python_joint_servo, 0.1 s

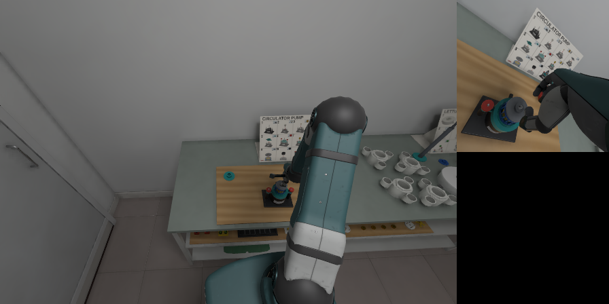R joints 27 42 123 -23 0, 506 -212 954, 0 0 -100, 89 -46 0, 16, tips 17 25 106, 17 69 107, 6 44 74. Torso joints 787. Camera 18 158 1739, 67 -12 -73, -18 -98 0
arm.servo_j([0.476, 0.740, 2.155, -0.400, 0.004])
arm.gripper.move(0.016)
arm.move_thumb(0.017, 0.025, 0.106)
arm.move_index(0.017, 0.069, 0.107)
arm.move_middle(0.006, 0.044, 0.074)
torso.move(0.787)

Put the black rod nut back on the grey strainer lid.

arm.gripper.move(0.028)
arm.move_thumb(0.017, 0.013, 0.119)
arm.move_index(0.014, 0.084, 0.122)
